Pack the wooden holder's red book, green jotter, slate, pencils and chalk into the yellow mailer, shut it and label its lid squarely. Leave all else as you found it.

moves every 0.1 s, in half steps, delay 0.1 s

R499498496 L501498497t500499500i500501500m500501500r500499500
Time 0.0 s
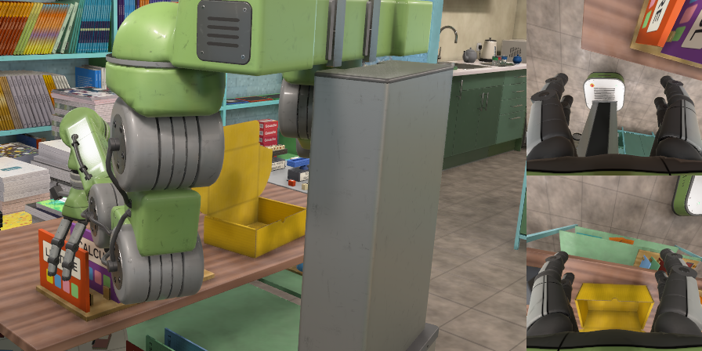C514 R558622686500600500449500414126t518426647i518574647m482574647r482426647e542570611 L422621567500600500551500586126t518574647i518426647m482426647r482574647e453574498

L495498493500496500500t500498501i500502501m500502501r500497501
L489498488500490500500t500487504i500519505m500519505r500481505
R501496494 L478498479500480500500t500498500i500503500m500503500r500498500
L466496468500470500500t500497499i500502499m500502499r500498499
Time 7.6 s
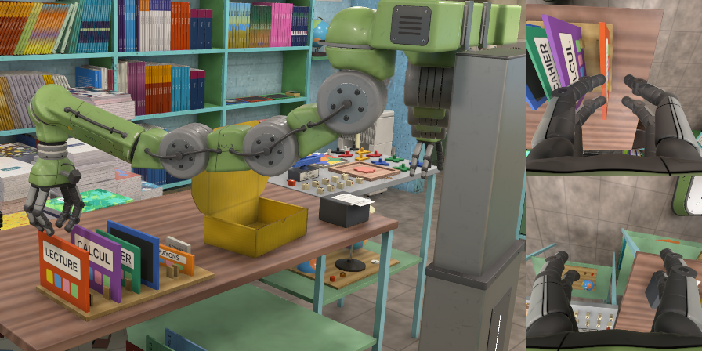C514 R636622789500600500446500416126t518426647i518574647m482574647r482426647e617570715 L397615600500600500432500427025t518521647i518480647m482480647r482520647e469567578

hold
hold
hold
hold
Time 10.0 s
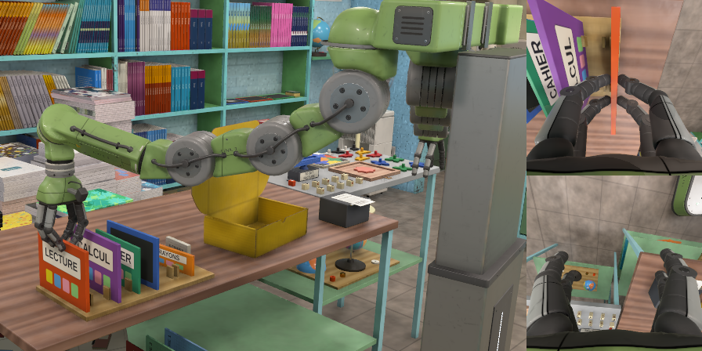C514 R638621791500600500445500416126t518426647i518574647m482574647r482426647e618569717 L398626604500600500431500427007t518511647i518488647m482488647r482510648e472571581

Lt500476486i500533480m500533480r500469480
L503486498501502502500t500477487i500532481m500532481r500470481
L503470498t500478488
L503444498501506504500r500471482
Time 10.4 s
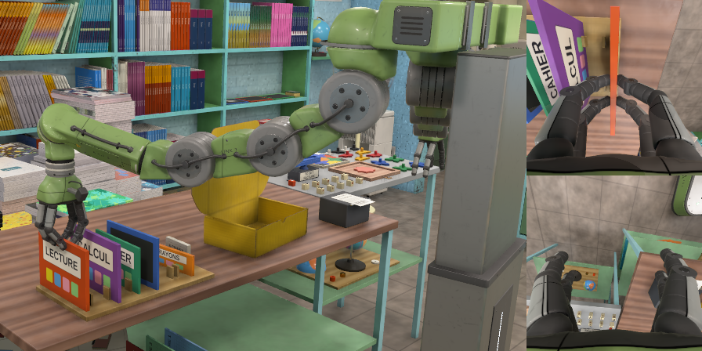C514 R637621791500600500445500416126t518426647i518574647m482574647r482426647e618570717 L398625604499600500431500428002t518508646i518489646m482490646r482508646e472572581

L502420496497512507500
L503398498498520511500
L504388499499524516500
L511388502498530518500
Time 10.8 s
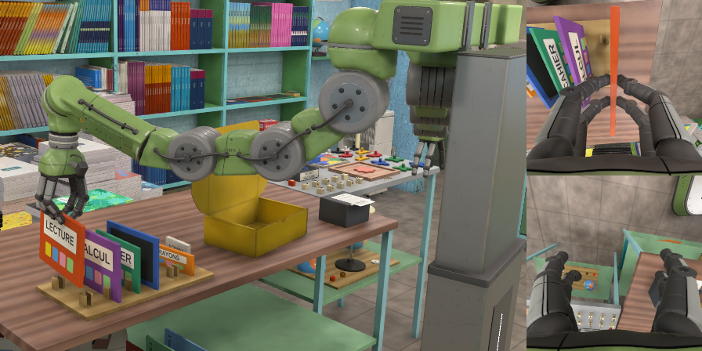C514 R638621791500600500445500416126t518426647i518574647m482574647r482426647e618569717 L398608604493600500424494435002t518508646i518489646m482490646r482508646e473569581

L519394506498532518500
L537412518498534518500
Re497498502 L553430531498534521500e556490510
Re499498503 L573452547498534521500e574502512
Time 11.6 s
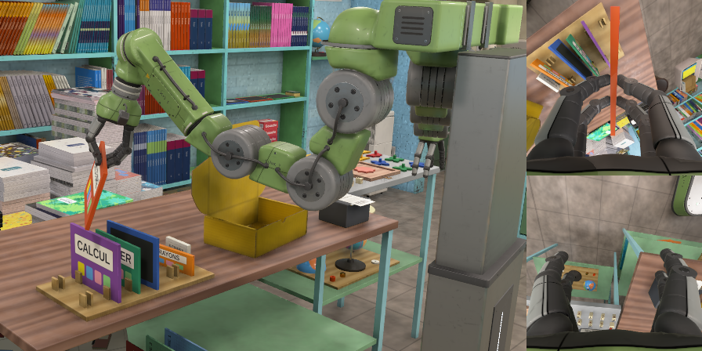C514 R638622791500600500445500416126t518426647i518574647m482574647r482426647e618570717 L420582619466594506409468475002t518508646i518489646m482490646r482508646e494568585

L596484562498534518500
L595498561499534520500
L592514560499534520500
L591530558498534518500
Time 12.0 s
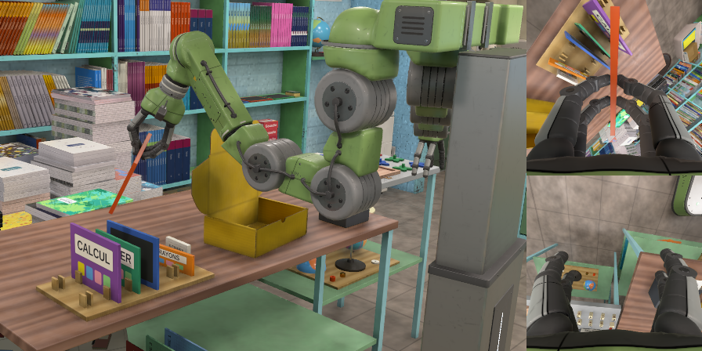C514 R638621791500600500445500416126t518426647i518574647m482574647r482426647e618570717 L439580633455588514411454497002t518508646i518489646m482490646r482508646e510574586

L587542556498534518500
L587550556498534521500
L586554555499534520500
L586554555499534520500
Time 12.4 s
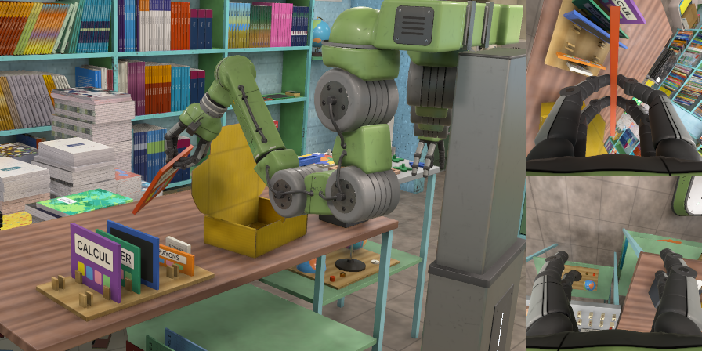C514 R638621791500600500445500416126t518426647i518574647m482574647r482426647e618570717 L457588646447581524421442519002t518508646i518489646m482490646r482508646e523587585

L585552553499534520500
L577546549498530518500
L566538542500526514500
L548528530500520510500
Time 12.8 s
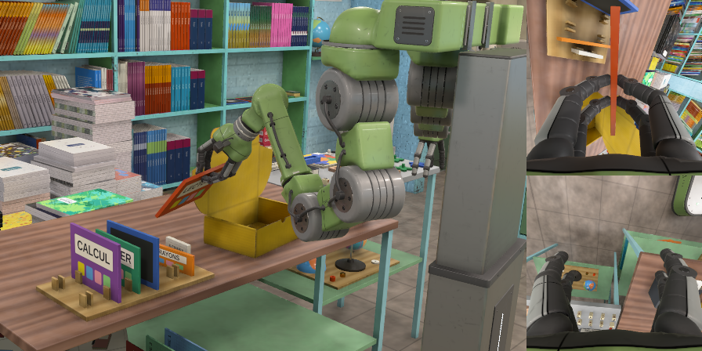C514 R638621791500600500445500416126t518426647i518574647m482574647r482426647e618570717 L473599657443574535435433536002t518508646i518490646m482490646r482508646e534598579

L531518517500514507500
L515508507
hold
hold
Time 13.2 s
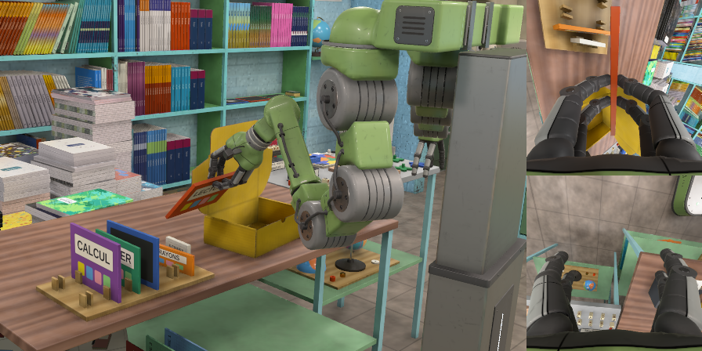C514 R638621791500600500445500416126t518426647i518574647m482574647r482426647e618570717 L478602661443572540441431541002t518508646i518490646m482490646r482508646e537601577

hold
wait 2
B500495500
B500487500
B500476500
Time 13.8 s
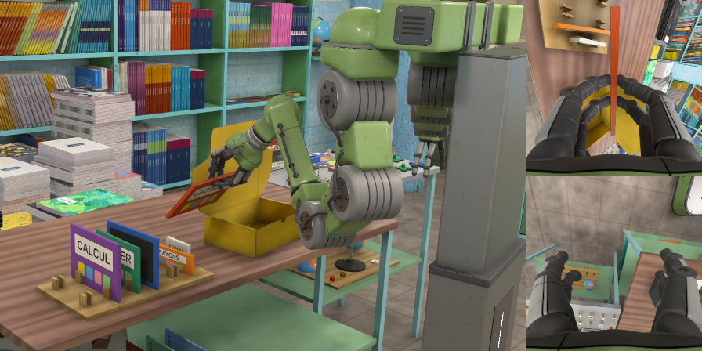C514 R638621791500600500445500416126t518426647i518574647m482574647r482426647e618570717 L478602662443572540441431541002t518508646i518490646m482490646r482508646e537601577

B500467500
B499459501
B499453501
B499448501
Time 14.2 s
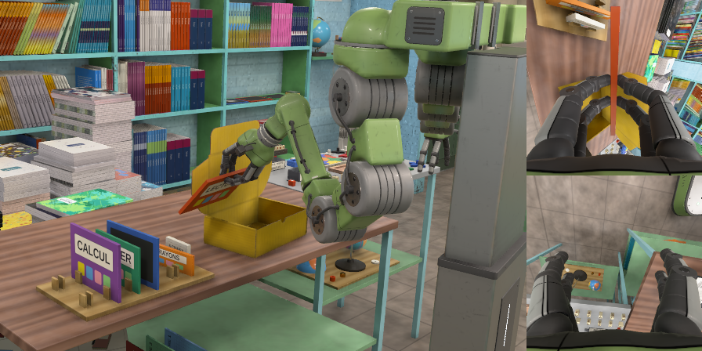C514 R646621803500600500445500416126t518426647i518574647m482574647r482426647e625569727 L486602673443572540441431541002t518508646i518490646m482490646r482508646e544601588

L502496496501500502500 B500445500
B500444500
L499498496 B500445500
B499448501
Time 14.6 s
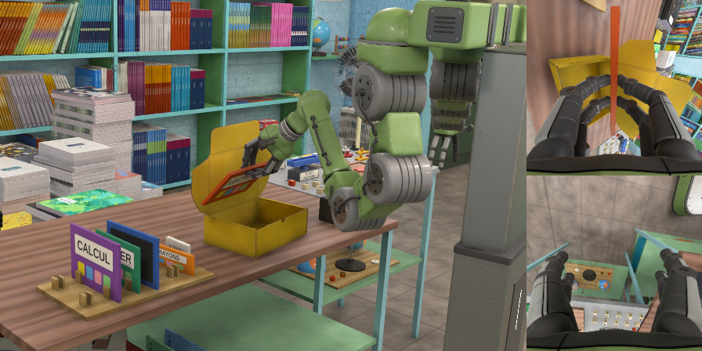C514 R658622822500600500446500416126t518426647i518574647m482574647r482426647e637570746 L499602692443572540441430541002t518508646i518490646m482490646r482508646e556601606

B499452501
B499459500
Lt500479489r500470481 B500466500
B500476500
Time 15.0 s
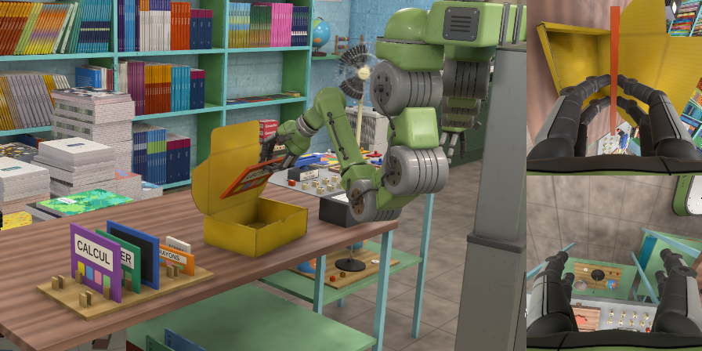C514 R668622838500600499446500416126t518426647i518574647m482574647r482426647e648570762 L510602708443572540441430541002t518508646i518490646m482490646r482508646e567601622

B500485500
hold
hold
hold
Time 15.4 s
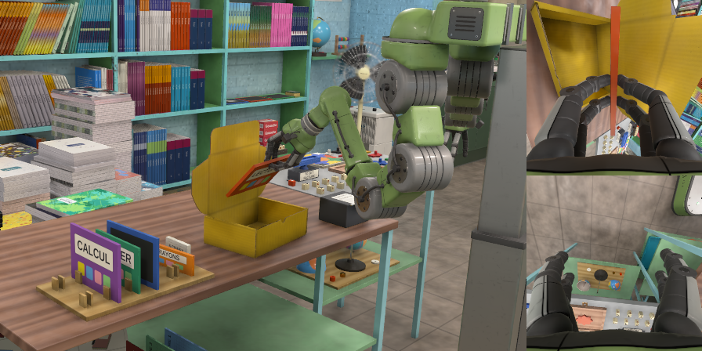C514 R671622843500600500446500416126t518426647i518574647m482574647r482426647e652570768 L512602712443572540441430541002t518508646i518490646m482490646r482508646e571601628

hold
hold
hold
hold
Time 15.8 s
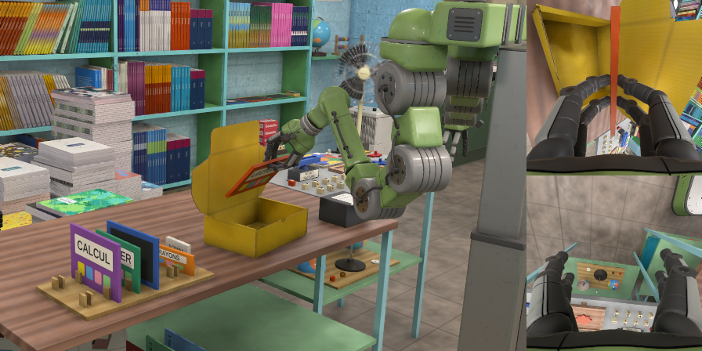C514 R671621842500600500446500416126t518426647i518574647m482574647r482426647e652570768 L512602712443572540441430541002t518508646i518490646m482490646r482508646e571601628

hold
hold
hold
L497508502
